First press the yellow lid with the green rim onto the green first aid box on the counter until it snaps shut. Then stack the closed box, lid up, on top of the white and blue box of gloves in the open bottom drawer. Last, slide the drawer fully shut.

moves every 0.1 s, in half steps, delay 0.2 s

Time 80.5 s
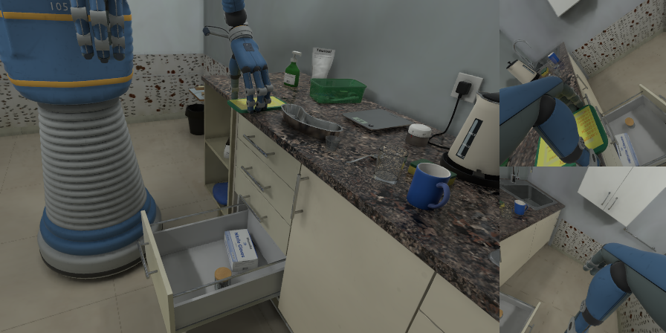C529 R421536446500600500540500408154t526483696i537667699m507668700r478668694e302428471 L495597544502600499453502588129t526503698i537348700m507347700r478352694e455436538

L460496483t501493501
hold
L490496497498502501500t501492501i500504501
hold
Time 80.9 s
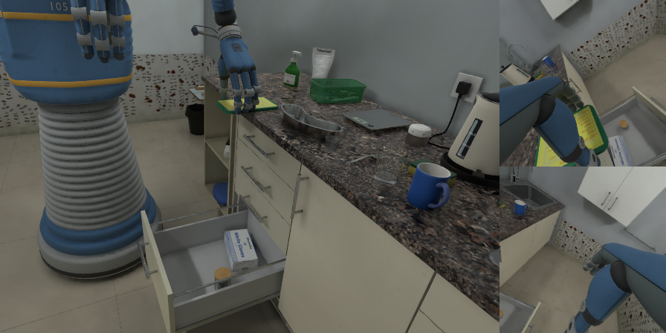C529 R421536446500600500540500408154t526483696i537667699m507668700r478668694e302428471 L487597541501600499454501589129t527503698i537348700m507348700r478352694e451435535

hold
hold
Lt500494501i500503500
Lt500498500i500501500m500501500
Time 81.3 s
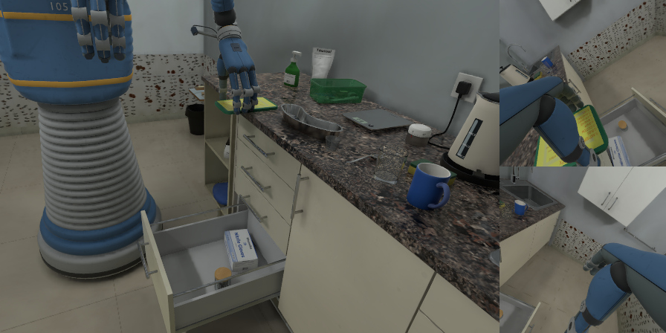C529 R421536446500600500540500408154t526483696i537667699m507668700r478668694e302428471 L487597540501600498455502589129t527503698i537348700m507348700r478352694e452435535

Lt500501500i500499500m500499500r500499500
Lt500502500i500498500m500498500r500497500
Lt500503500i500496500m500496500r500496500
Lt500504500i500496500m500495500r500495500
Lt500505500i500495500m500494500r500488500
Lt500504500i500496500r500490500
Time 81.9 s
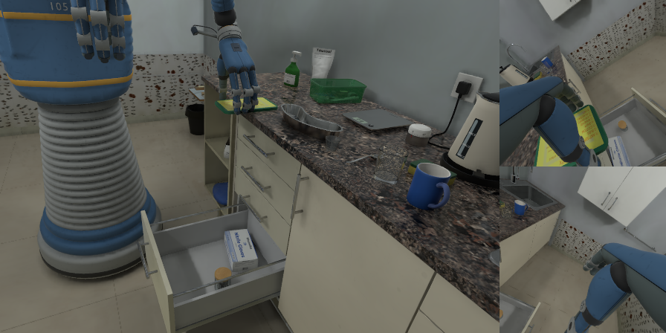C529 R421536446500600500540500408154t526483696i537667699m507668700r478668694e302428471 L487597540501600498455502589137t527507698i537343700m507344700r478348694e452435536

Lm500497500
Lt500501500
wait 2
L497498502
L497504502
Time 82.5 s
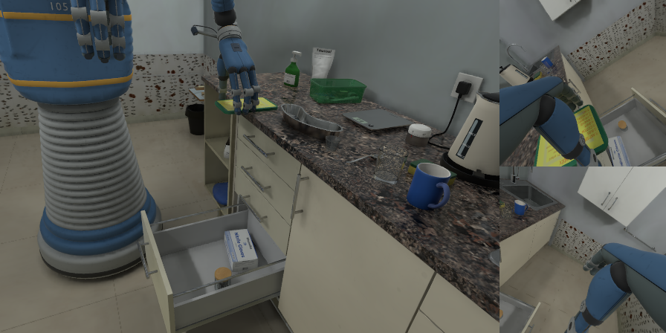C529 R421536446500600500540500408154t526483696i537667699m507668700r478668694e302428471 L487597540501600498455502589146t527511698i537339700m507339700r478339694e452435536

L496510505500502500500e504522489
L496510505e504522489
Le503516490
hold
hold
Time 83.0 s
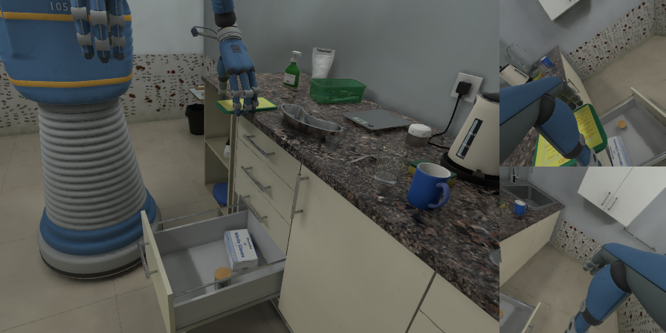C529 R421537446500600500540500408154t526483696i537667699m507668700r478668694e302428471 L486598541501600498456502590146t527511698i537339700m507339700r478339694e452437535

hold
hold
Lt500495500i500505500m500505500r500505500
hold
Li500504500m500505500r500505500
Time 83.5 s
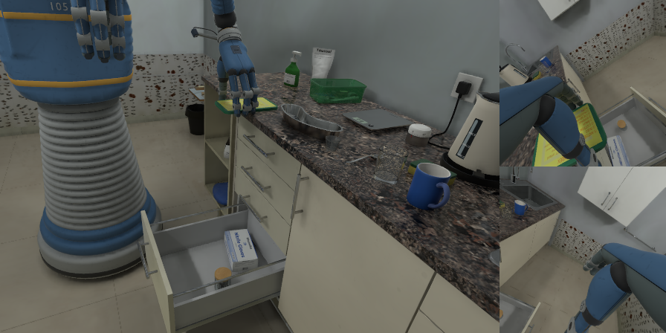C529 R421536446500600500540500408154t526483696i537667699m507668700r478668694e302428471 L486599541501600499456502590144t527510698i537341700m507340700r478339694e452438534

Lt500497500i500504500m500505500r500505500
Lt500496500i500504500m500505500r500505500
Lt500501500i500504500m500505500r500505500
Lt500495501i500501500m500501500r500504500
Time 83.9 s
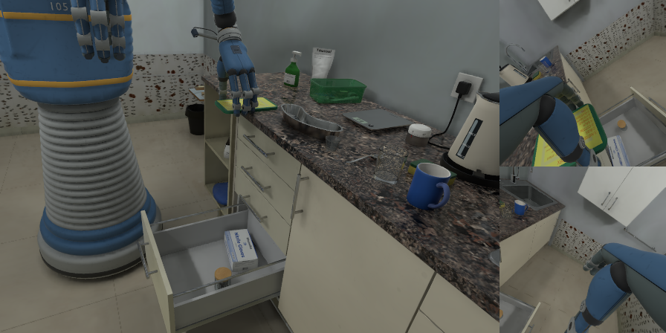C529 R421536446500600500540500408154t526483696i537667699m507668700r478668694e302428471 L486599541501600498456502590133t527506698i537347700m507346699r478346693e452438534

Lt500485502i500505501m500502500r500502500
Lt500474503i500509502m500504500
Lt500474502i500512502m500506500r500503501
Li500514502m500508501r500504501
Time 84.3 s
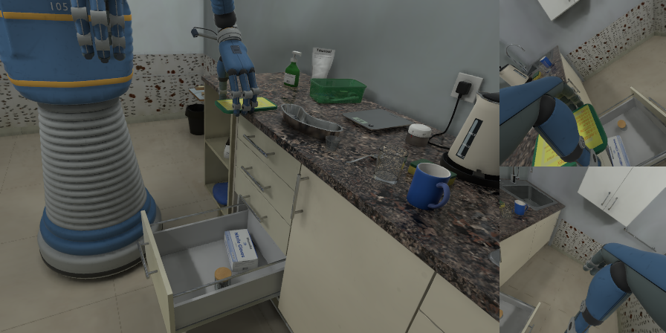C529 R421536446500600500540500408154t526483696i537667699m507668700r478668694e302428471 L486599541501600499456502590131t527503699i537347700m507346699r478347693e452438534

Lm500509500
Lt499477501
Lr500503500
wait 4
L501476504
L510454510
L534428525
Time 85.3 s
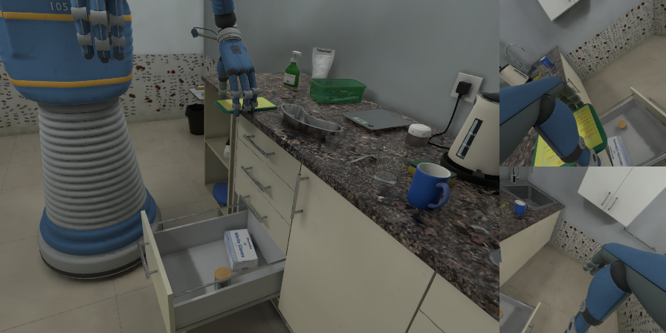C529 R421536446500600500540500408154t526483696i537667699m507668700r478668694e302428471 L486598541501600498456502590130t527503698i537347700m507347700r478347693e452437535

L557412542500502500500
L580408557t498476502r500504501
L595408566500504500500
L604418572500504500500e528462567
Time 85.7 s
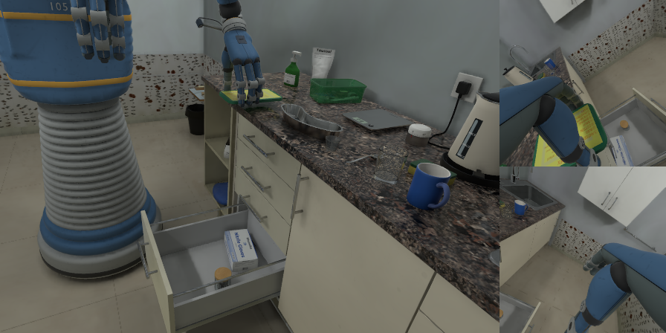C529 R421536446500600500540500408154t526483696i537667699m507668700r478668694e302428471 L494587546501600498457502590130t527503698i537347700m507347700r478347693e452427542

L609428576502506499500e536480561
L616446578502508499500r500503500e549502556
L620462580502508499500
L626478581500510497500
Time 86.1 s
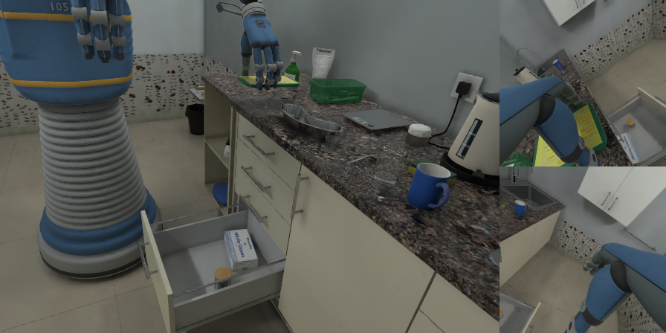C529 R421536446500600500540500409154t526483696i537667699m507668700r478668694e302428471 L511575557500600498460502592130t527503698i537348700m507347700r478348694e457421554

L627488580500510497500
L629494578500510497500
L629494576502510496500
L630496570501508494500
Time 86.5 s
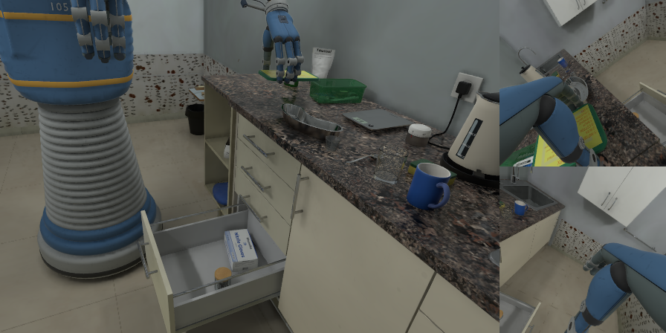C529 R421536446500600500540500409154t526483696i537667699m507668700r478668694e302428471 L531573569499600498466502594130t526503698i537348700m507347700r478347694e469426564

L632496563501508494500
L636498555499508496500
L640498550501508494500
L640498543
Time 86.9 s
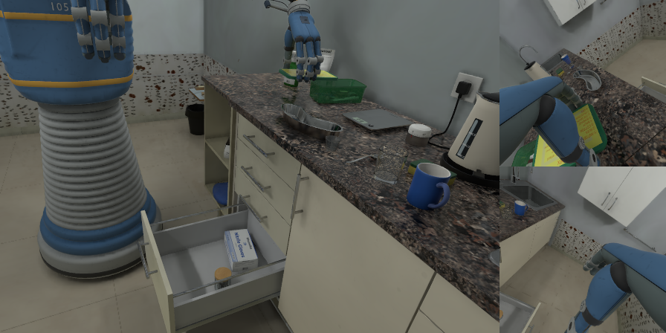C529 R421536446500600500540500408154t526483696i537667699m507668700r478668694e302428470 L552573580498600498472501596130t526503698i537348700m507347700r478347694e481437574

L632498536500504493500
L608498527500504493500
L582498519
L548496511
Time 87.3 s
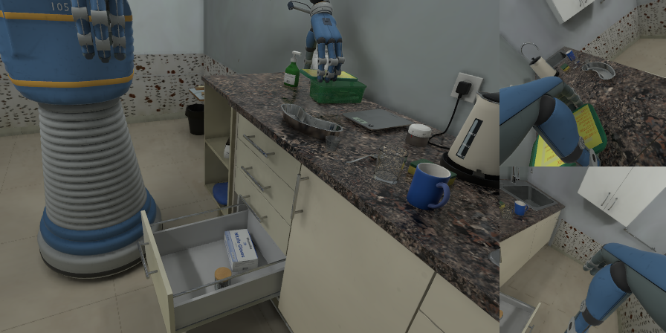C529 R421536446500600500540500409154t526483696i537667699m507668700r478668694e301428470 L573574586498600499476500597130t526503698i537348700m507347700r478347694e491450584

hold
L504494499498498494500
L498494497
hold
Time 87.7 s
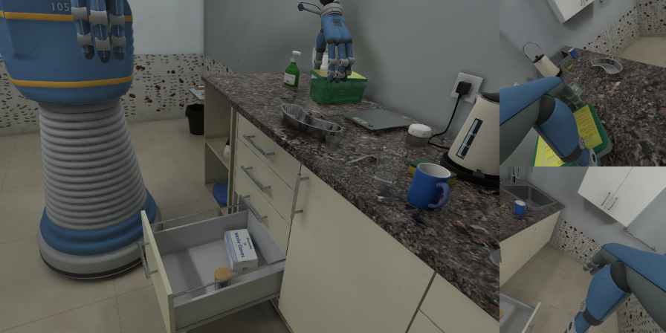C529 R421536446500600500540500409154t526483696i537667699m507668700r478668694e301428470 L580574588499600499476501597130t526503698i537348700m507347700r478347694e493454587

hold
hold
hold
L504506492503500500500
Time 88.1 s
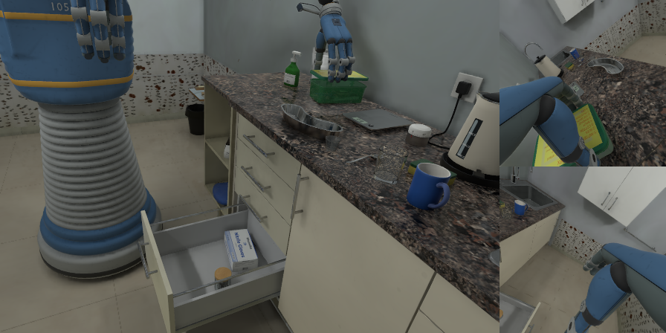C529 R421536446500600500540500408154t526483696i537667699m507668700r478668694e301428470 L580574588500600498476502597130t526503698i537348700m507347700r478347694e493454587

L508516484504500502500
L510522483507500502500
L506522491505498504500
L500516497
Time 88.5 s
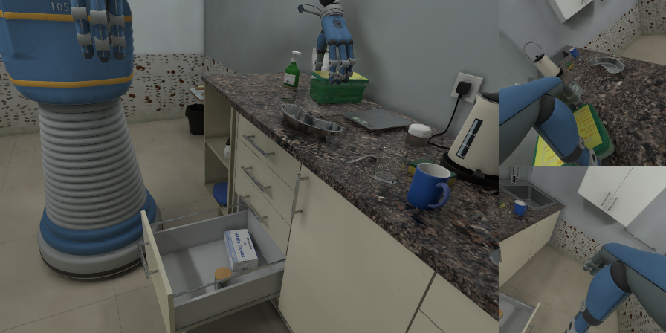C529 R421536446500600500540500408154t526483696i537667699m507668700r478668694e301428470 L581576586499600500476500597130t526503698i537348700m507347700r478347694e494457586

L497508500
L494502502
L492498503e507514510
L489496506
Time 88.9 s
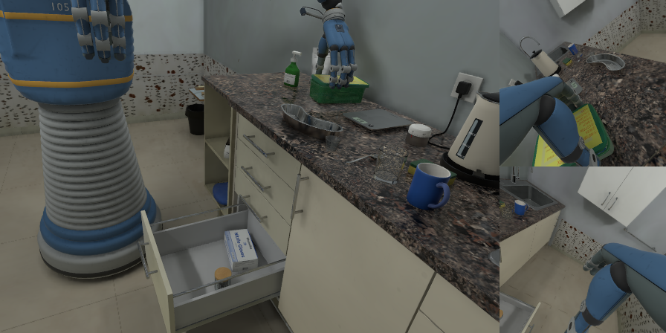C529 R421536446500600500540500409154t526483696i537667699m507668700r478668694e301428470 L582579586498600501475498597130t526503698i537348700m507347700r478347694e494459585

L486496508
L484496509
L483498508499500498500
L485502506498502497500
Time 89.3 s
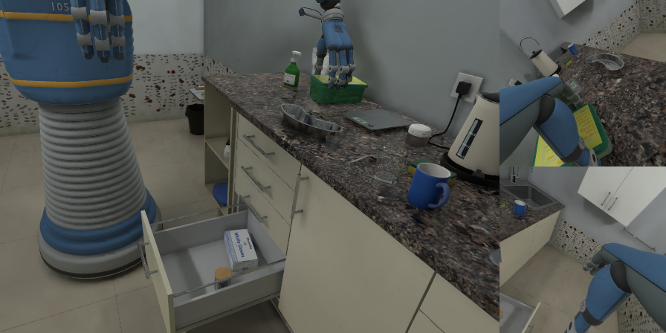C529 R421536446500600500540500408154t526483696i537667699m507668700r478668694e301428470 L580579586498600501475498597130t526503698i537348700m507347700r478347694e494457586

L489506506496502495500
L491510504495500494500
L494512505494500495500
L495508504
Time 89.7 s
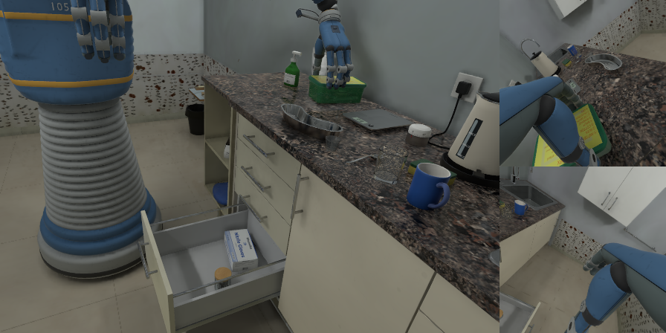C529 R421536446500600500540500408154t526483696i537667699m507668700r478668694e302428470 L579581587500600500476500597130t526503698i537348700m507347700r478347694e494456586

hold
Lt501476502i499513501
L496500501
hold
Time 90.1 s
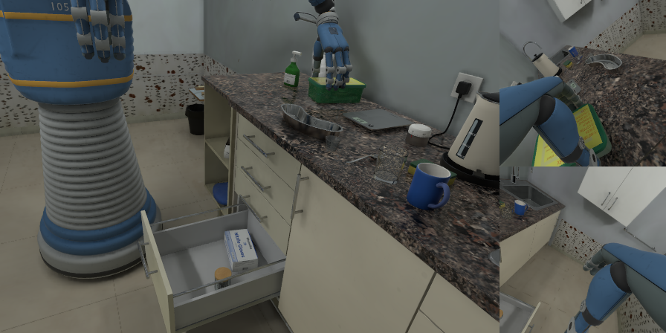C529 R421536446500600500540500408154t526483696i537667699m507668700r478668694e302428470 L579582587502600497475503597130t526503698i537348700m507347699r478347694e494456588

hold
hold
hold
Lt500480502i500510501m500506500
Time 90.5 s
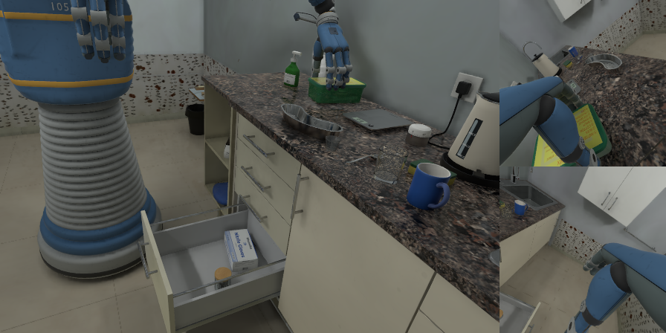C529 R421536446500600500540500408154t526483696i537667699m507668700r478668694e302428470 L579582587502600498476503597130t527503698i536348700m507347699r478348694e494456588

Lt500493501i500504501m500502500r500501500
Lt500501500i500499500m500499500r500499500
Lt500502500i500498500m500498500r500498500
Lt500503500i500497500m500497500r500496500
Lt500503500i500496500m500496500r500496500
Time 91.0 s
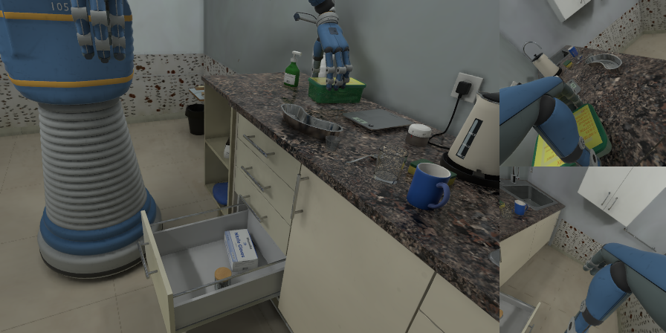C529 R421536446500600500540500408154t526483696i537667699m507668700r478668694e302428470 L579582587502600498476503597134t527506698i536346700m507345699r478347694e494457588

hold
Lr500496500
L496492501i500499500
L496482501
L496470501
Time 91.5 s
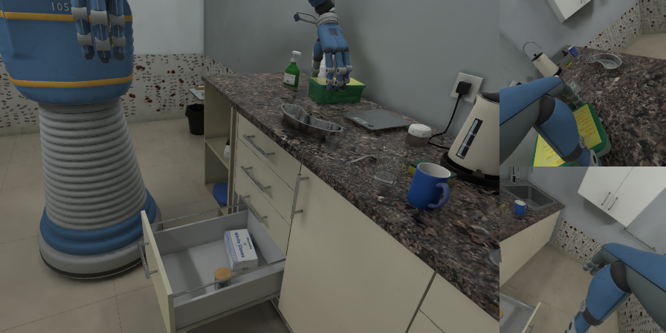C529 R421536446500600500540500408154t526483696i537667699m507668700r478668694e302428470 L579582587502600498475503597141t527509698i536342700m507342699r478341694e494457588

L496462501
L496460501
L496470501
L497480500
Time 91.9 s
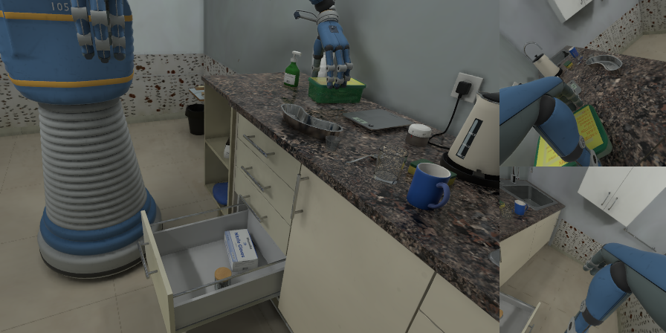C529 R421536446500600500540500408154t526483696i537667699m507668700r478668694e301428470 L579579587502600497475503597142t527509698i536341700m507342699r478340694e493454587

hold
hold
hold
hold
